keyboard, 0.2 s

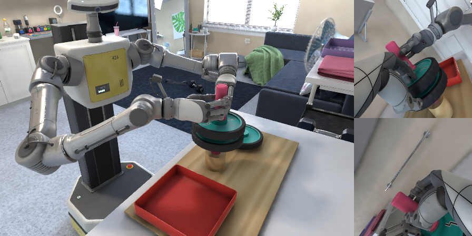R 133 307 682, 80 1 60, 60 0 -80, 27, tips 15 28 134, 25 71 135, 6 72 135, -11 71 132. L 151 390 766, -10 85 -51, 18 52 83, 44, tips 14 -21 134, 25 -80 135, 6 -81 135, -11 -81 131. Base. Camera 580, 0 48 88, 100 0 0

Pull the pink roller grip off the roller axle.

R> r7 x15 L> f5 x3
